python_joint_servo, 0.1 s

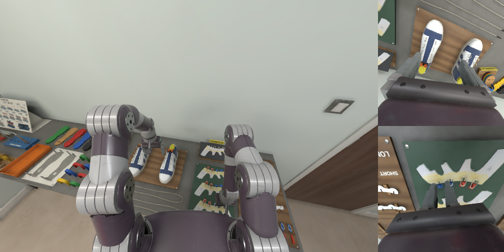R joints -2 51 27 133 0 -31 3, 238 -181 51, 0 0 -100, 1 100 0, 22. L joints 4 26 15 101 0 38 -4, 455 215 250, 0 0 -100, 0 100 0, 94. Torso joints 810. Base. Camera 25 3 882, 72 1 -69, 2 -100 0
right.servo_j([-0.040, 0.891, 0.464, 2.326, -0.002, -0.539, 0.053])
right.gripper.move(0.022)
left.servo_j([0.066, 0.454, 0.255, 1.766, 0.001, 0.668, -0.067])
left.gripper.move(0.094)
torso.move(0.810)
base.move(0.000, 0.000, 0.000)

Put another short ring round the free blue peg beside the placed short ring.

right.servo_j([0.207, 0.878, 0.489, 2.348, 0.000, -0.572, -0.160])
left.servo_j([0.065, 0.453, 0.255, 1.766, 0.000, 0.668, -0.065])
